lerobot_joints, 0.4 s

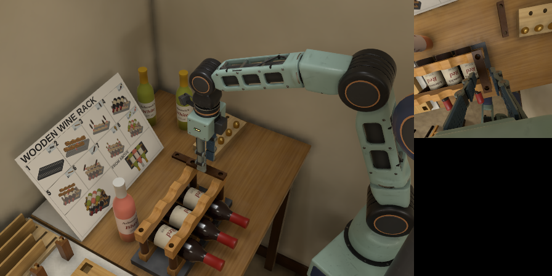R joints -33 17 -10 96 3 66 2, 461 199 189, 0 1 -100, 34 -94 0, 36. Torso joints 307. Base. Camera -145 724 1070, 53 -47 -71, -65 -76 0
{"j1.pos": -32.7, "j2.pos": 17.3, "j3.pos": -9.9, "j4.pos": 96.3, "j5.pos": 3.5, "j6.pos": 66.3, "j7.pos": 2.0, "grip.pos": 26, "t1.pos": 307.5, "forward.pos": 0.0, "left.pos": 0.0, "turn_left.pos": 0.0}

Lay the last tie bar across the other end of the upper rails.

{"j1.pos": -27.3, "j2.pos": 24.3, "j3.pos": -10.7, "j4.pos": 84.8, "j5.pos": 4.9, "j6.pos": 71.1, "j7.pos": -3.9, "grip.pos": 26, "t1.pos": 307.4, "forward.pos": -0.1, "left.pos": 0.2, "turn_left.pos": 0.0}
